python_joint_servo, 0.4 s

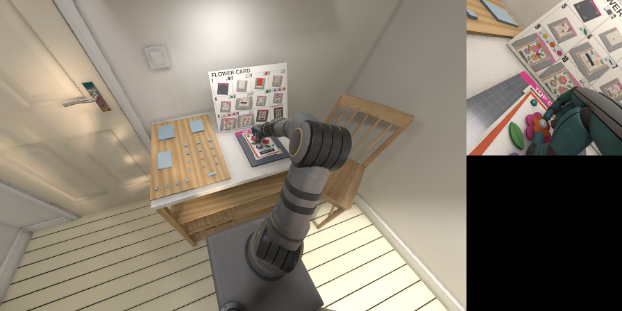R joints 45 22 20 109 55 18 -80, 534 -155 20, 14 1 -99, 99 6 14, 11, tips 14 23 90, 14 57 92, 5 37 62. Torso joints 430. Base. Head -18 50. Camera 13 135 578, 61 -20 -77, -31 -95 0
arm.servo_j([0.781, 0.386, 0.352, 1.899, 0.957, 0.317, -1.402])
arm.gripper.move(0.011)
arm.move_thumb(0.014, 0.023, 0.090)
arm.move_index(0.014, 0.057, 0.092)
arm.move_middle(0.005, 0.037, 0.062)
torso.move(0.430)
base.move(0.000, 0.000, 0.000)
head.move(-0.313, 0.873)

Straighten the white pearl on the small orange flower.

arm.gripper.move(0.003)
arm.move_thumb(0.015, 0.029, 0.088)
arm.move_index(0.016, 0.047, 0.088)
arm.move_middle(0.006, 0.037, 0.059)
head.move(-0.311, 0.873)
